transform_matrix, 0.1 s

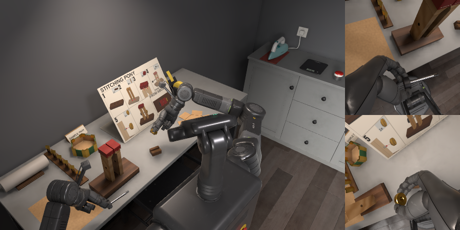R 461 -232 151, -9 88 -46, 56 -34 -76, 24, tips 15 26 124, 23 63 125, 7 65 125, -10 43 56, -22 42 51. L 337 133 97, -51 -51 -69, -84 9 54, 23, tips 17 -26 124, 24 -65 126, 6 -62 125, -10 -43 56, -22 -42 51. Base. Camera -264 425 1000, 54 -58 -61, -73 -69 0
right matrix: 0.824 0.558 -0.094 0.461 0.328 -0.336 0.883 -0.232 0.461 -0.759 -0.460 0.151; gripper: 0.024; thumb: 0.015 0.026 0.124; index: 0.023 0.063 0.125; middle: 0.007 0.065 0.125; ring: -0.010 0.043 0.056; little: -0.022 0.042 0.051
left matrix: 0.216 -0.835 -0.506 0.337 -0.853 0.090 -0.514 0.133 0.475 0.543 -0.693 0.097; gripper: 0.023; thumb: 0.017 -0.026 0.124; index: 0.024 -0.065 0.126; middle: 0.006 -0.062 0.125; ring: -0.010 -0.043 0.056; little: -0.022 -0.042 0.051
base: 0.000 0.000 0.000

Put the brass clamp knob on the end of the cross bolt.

right matrix: 0.824 0.558 -0.093 0.461 0.326 -0.333 0.885 -0.234 0.463 -0.760 -0.457 0.151; gripper: 0.009; thumb: 0.017 0.048 0.117; index: 0.022 0.053 0.122; middle: 0.006 0.054 0.121; little: -0.021 0.041 0.052
left matrix: 0.215 -0.836 -0.505 0.336 -0.855 0.089 -0.511 0.131 0.472 0.542 -0.695 0.098; gripper: 0.008; thumb: 0.020 -0.048 0.117; index: 0.021 -0.048 0.120; middle: 0.006 -0.057 0.122; ring: -0.010 -0.044 0.055; little: -0.021 -0.041 0.052
base: 0.001 0.010 -0.004
